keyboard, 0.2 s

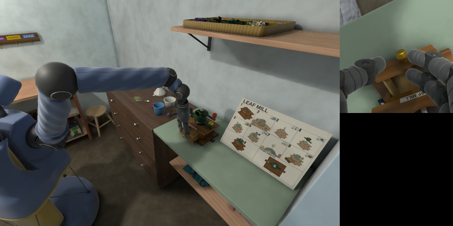R 74 611 716, 9 99 7, -18 -6 98, 29, tips 0 -27 176, 15 25 178, -15 25 178. Base. Camera 699, -1 56 83, 100 2 0

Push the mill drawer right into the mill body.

> a7 f2 k2 q18
